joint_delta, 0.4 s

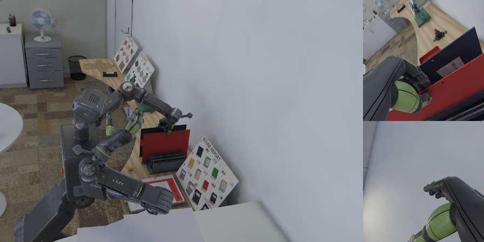R joints 101 44 28 136 70 -104 130, 140 -298 1511, 32 76 56, 75 -56 34, 96, tips 15 -12 123, 21 106 124, 4 106 125, -13 107 122, -28 104 102. L joints 119 27 -129 80 -90 100 -47, 546 299 1012, 0 7 -100, 2 -100 -7, 4, tips 15 -38 124, 23 -57 125, 7 -57 125, -10 -40 66, -22 -39 59. Torso joints 393. Base. Camera -91 -1352 2117, 35 80 -50, 93 -34 10

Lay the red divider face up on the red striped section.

L497500500501499497503496t500495499i500502500m500503500r500500499l500500500 B500500500
